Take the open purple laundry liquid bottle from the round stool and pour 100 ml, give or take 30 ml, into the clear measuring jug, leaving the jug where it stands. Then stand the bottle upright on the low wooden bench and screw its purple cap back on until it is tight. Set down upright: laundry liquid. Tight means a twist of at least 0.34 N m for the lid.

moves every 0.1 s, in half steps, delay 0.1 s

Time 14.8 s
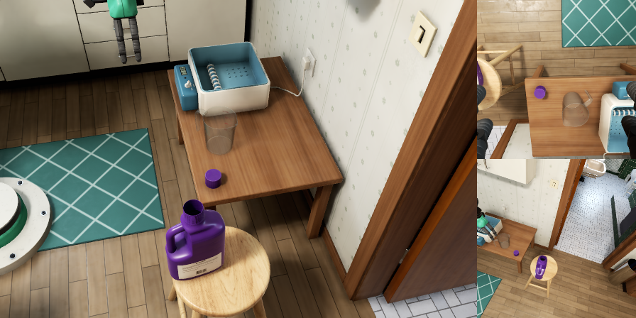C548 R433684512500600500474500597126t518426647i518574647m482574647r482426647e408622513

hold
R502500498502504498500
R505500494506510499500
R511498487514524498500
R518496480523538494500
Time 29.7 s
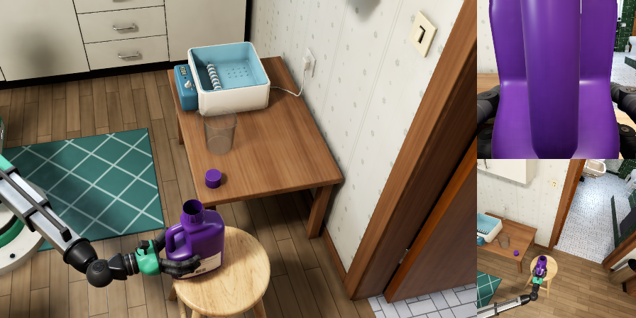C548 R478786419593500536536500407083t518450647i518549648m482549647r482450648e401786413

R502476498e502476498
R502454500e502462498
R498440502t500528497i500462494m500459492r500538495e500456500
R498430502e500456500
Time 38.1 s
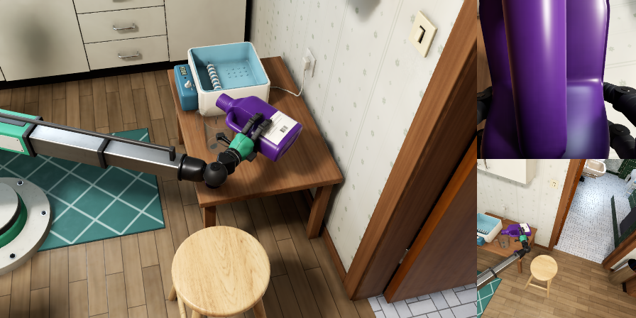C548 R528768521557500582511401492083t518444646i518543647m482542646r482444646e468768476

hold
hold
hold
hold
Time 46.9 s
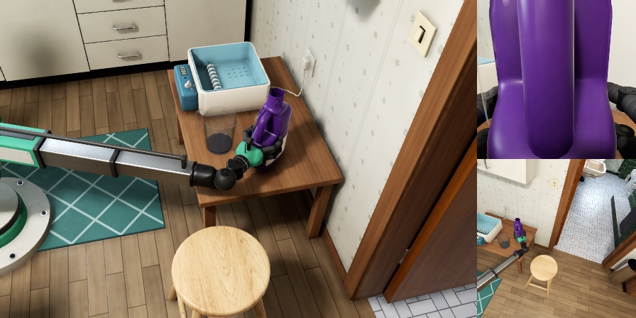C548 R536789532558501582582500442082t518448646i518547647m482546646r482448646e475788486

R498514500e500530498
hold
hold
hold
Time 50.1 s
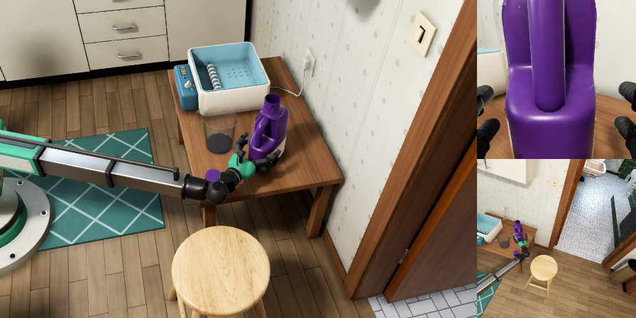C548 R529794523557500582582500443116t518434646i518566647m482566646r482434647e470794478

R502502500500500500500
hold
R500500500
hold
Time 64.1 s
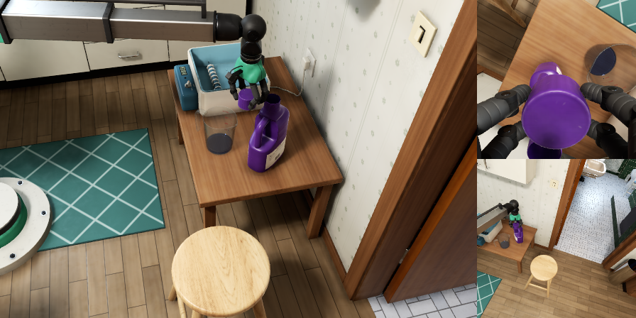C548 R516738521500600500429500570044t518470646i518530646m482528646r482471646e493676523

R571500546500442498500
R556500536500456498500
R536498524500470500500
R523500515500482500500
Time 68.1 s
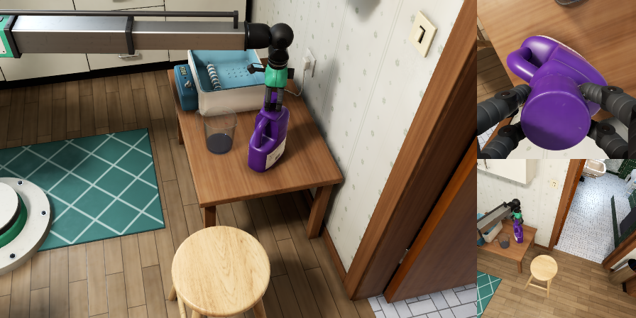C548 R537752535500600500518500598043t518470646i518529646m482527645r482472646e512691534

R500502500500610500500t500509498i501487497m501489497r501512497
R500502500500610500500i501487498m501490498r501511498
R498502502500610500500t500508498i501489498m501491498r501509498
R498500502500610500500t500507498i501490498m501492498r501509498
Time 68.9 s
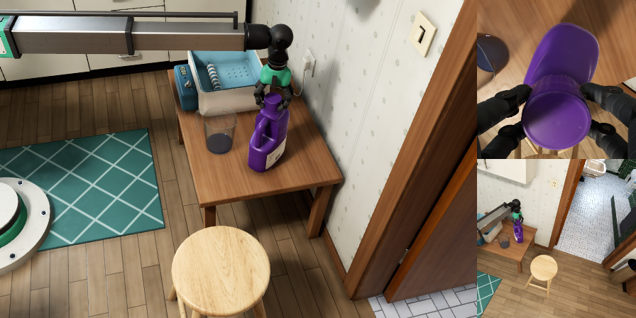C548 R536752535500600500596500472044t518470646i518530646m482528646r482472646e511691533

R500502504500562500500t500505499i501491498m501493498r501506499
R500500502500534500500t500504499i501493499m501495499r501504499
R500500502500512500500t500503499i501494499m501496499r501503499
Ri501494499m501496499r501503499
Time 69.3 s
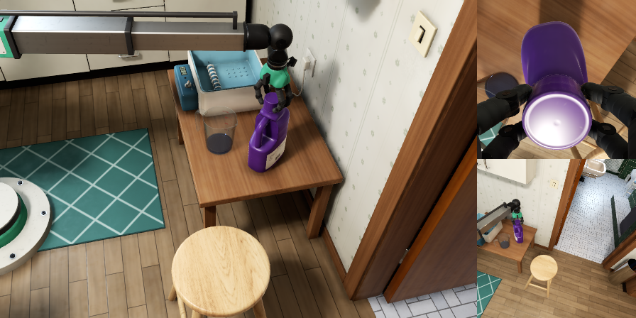C548 R536752535500600500572500430044t519471646i518530646m482528646r482472646e511691533

Ri501493499m501495499r501503499
Ri501493499m501495499r501504499
Rt500501500i500497500m500498500r500501500
Rt500499500i500501500m500501500r500499500
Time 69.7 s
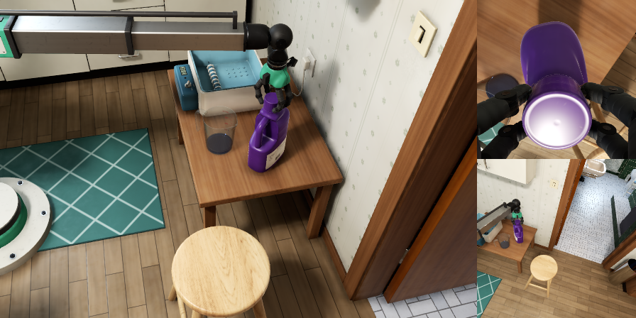C548 R536752535500600500571500430044t519470646i518531646m482529646r482472646e511691534

Rt500498500i500502500m500502500r500498500
Rt500497500i500502500m500502500r500497500
Rt500498500r500498500
Ri500501500m500501500
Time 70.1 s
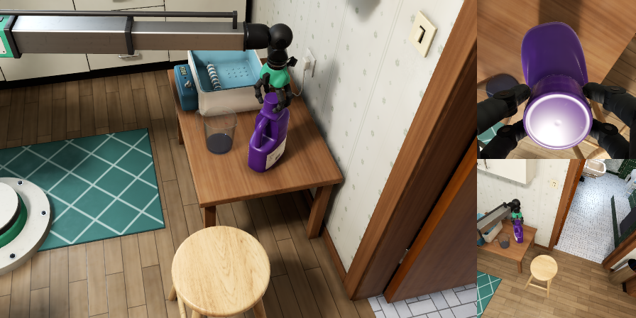C548 R536752535500600500571500430049t519468646i518533647m482531646r482470646e511691534

hold
hold
Rt500504500i500495500m500496500r500504500
hold
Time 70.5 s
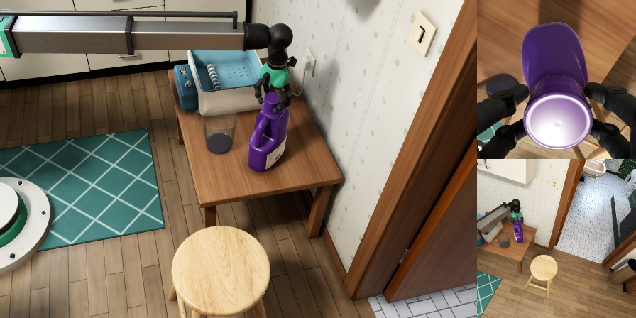C548 R536752535500600500571500430050t519467646i518534647m482532646r482469646e511691534

Rt500504500i500495500
Rt500501501i500501500m500501501r500499501
Rt500506499i500490498m500491498r500509498
Rt500513496i500479494m500480494r500520494
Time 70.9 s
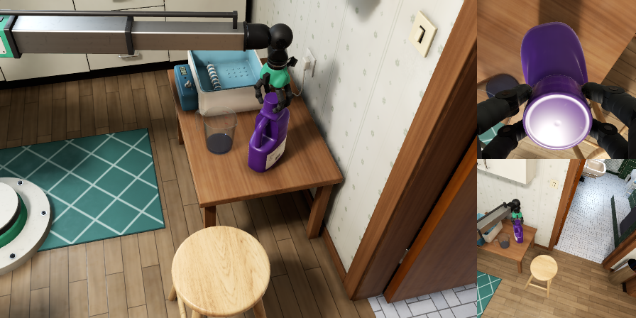C548 R536752535500600500571500430045t519470646i518532647m482530646r482471646e511691534

Rt500518493i500471490m500472490r500527490
Rt500517494r500526491
hold
Ri500473491m500475492
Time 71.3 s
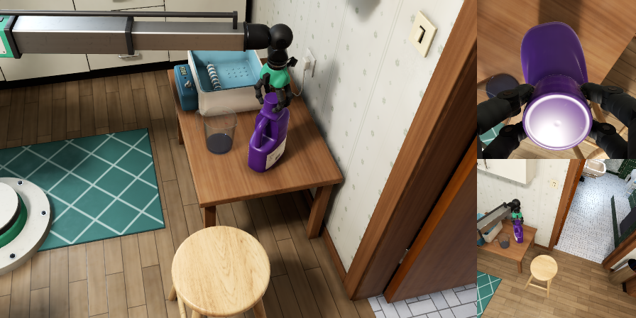C548 R536752535500600500571500430041t519472646i518530646m482528646r482473646e511691534

hold
hold
R500502502
R500506502
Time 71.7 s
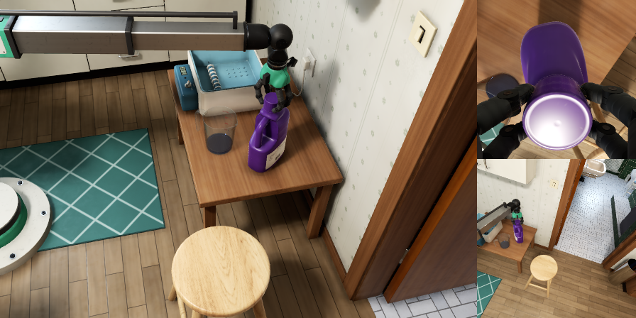C548 R536752535500600500571500430041t519472646i518530646m482528646r482473646e511691534

R500510502
hold
hold
hold
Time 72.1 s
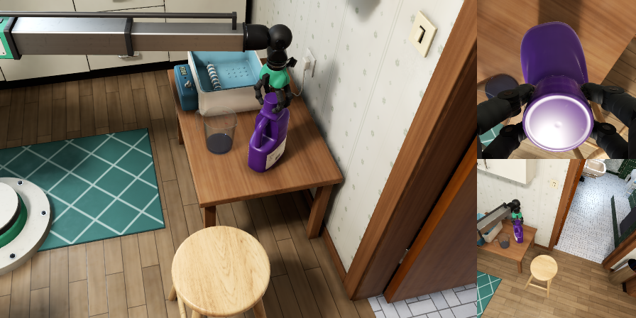C548 R536753535500600500571500430041t519473645i518530646m482528646r482474645e511692534

R502506502500550500500
R502506502500600500500
R502506502500616502500
R502506502502618502500
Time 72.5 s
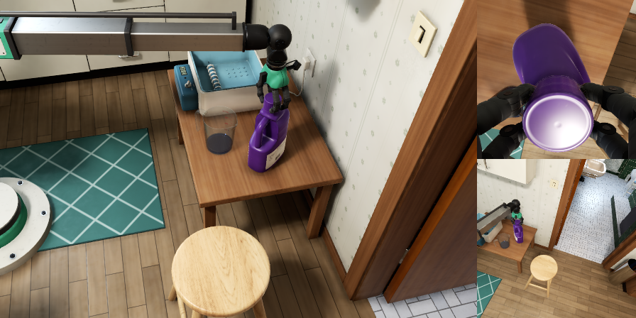C548 R536753535501600500541499409041t519473645i518530646m482528646r482474645e511692534

R502506502500618500500
R502506502500612500500
R502506502500572500500
hold
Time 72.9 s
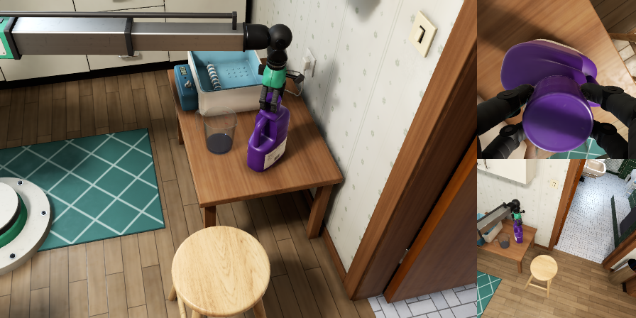C548 R536753536500600500459500409041t519472645i518529645m482528646r482474645e511692534

hold
hold
hold
hold
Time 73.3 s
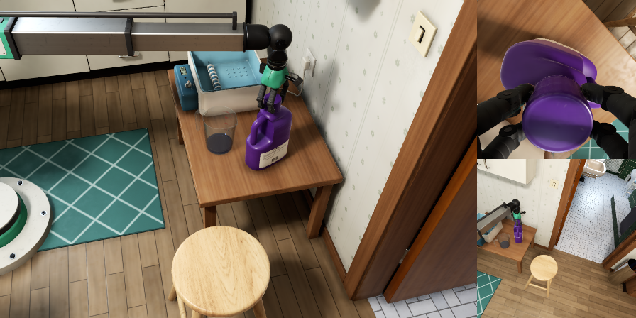C548 R536753535500600500449500414041t519473645i518530645m482528645r482474645e511692534

hold
Rt499510497i500484496m500485496r500515496
Rt500502500i500497500m500497500r500503500
Rt500499500i500501500m500501500r500499500
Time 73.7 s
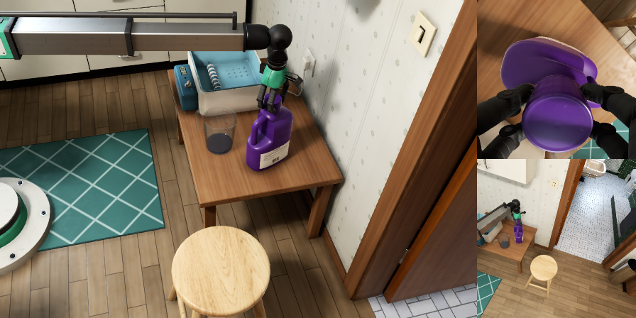C548 R536753535501600499449500414041t519473645i518530645m482528645r482474645e511692534

Rt500497500i500502500m500502500r500498500
Rt500496500i500502500m500503500r500497500
Rt500493500i500504500m500506500r500492500
Rt499489501i500510501m500511501r500488501
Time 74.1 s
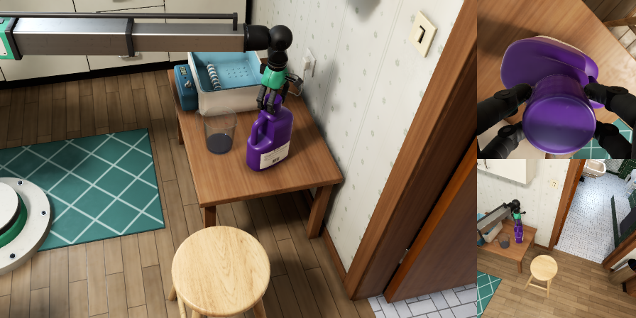C548 R536754535500600500448500414048t520470645i518534645m482531645r482471645e511692534

Ri500511501r500489501
Ri500509501
Ri500502500r500496500
Ri500498500r500498500
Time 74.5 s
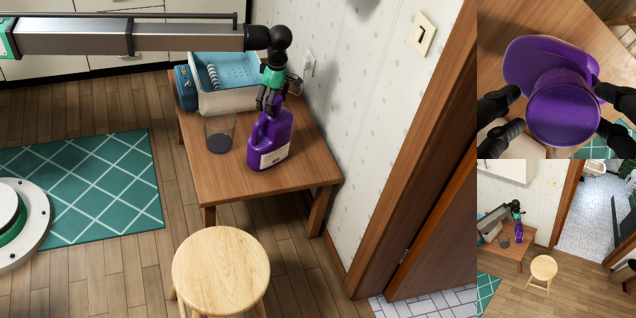C548 R536754536500600500448500414069t519459646i518545646m482541646r482460646e511692534

Rt500499500i500496500
hold
hold
R500496500
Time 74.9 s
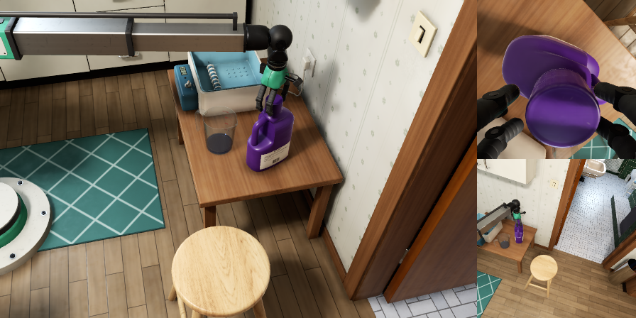C548 R536754536500600500448500414068t519458646i518543646m482542646r482458646e511692534

R500486500e502486498
R500470500e502470500
R500454500e502460500
R500446500e502456500
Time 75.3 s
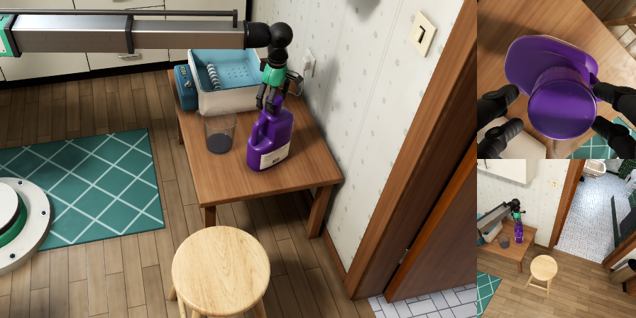C548 R536751536500600500448500414068t519458646i518542647m482542646r482458646e511689534

R500442500e502456500
R500444500e502458498
R500452500e502458498
R500468500e502468498
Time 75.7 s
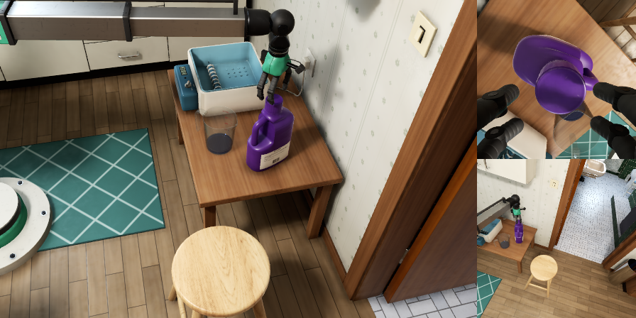C548 R536740536500600500448500414068t519458646i518542647m482542646r482458646e511679534

hold
hold
hold
hold
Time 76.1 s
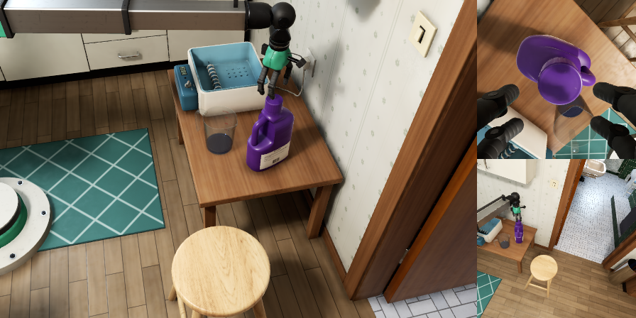C548 R536736536500600500448500414068t519458646i518542647m482542646r482458646e511675534

hold
hold
hold
hold
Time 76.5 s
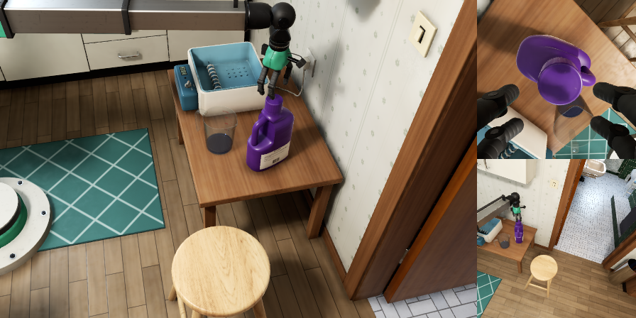C548 R536736536500600500448500414068t519458646i518542647m482542646r482458646e511675534

hold
hold
hold
hold
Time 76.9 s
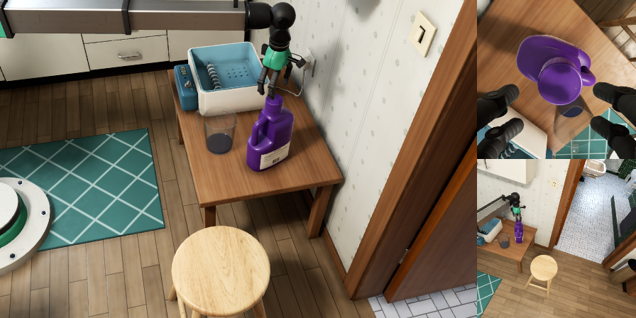C548 R536736536500600500448500414068t519458646i518542647m482542646r482458646e511675534

hold
hold
hold
hold
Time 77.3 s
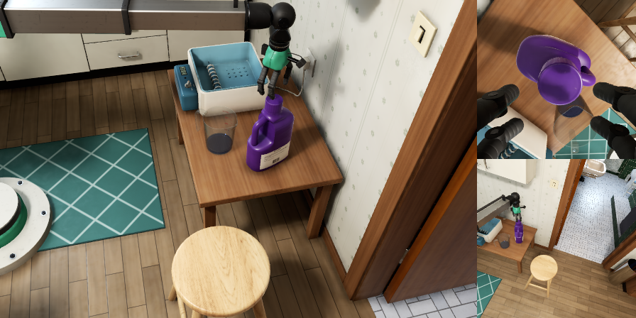C548 R536736536500600500448500414068t519458646i518542647m482542646r482458646e511675534

hold
hold
hold
hold
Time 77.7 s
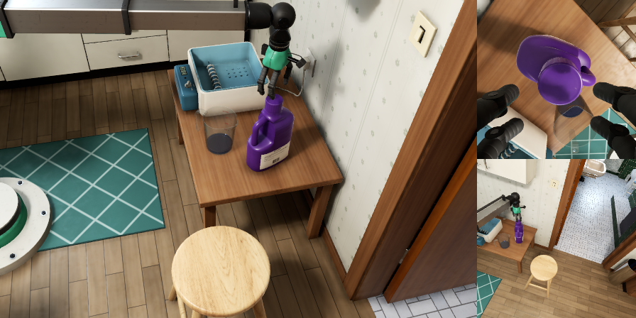C548 R536736536500600500448500414068t519458646i518542647m482542646r482458646e511675534

done
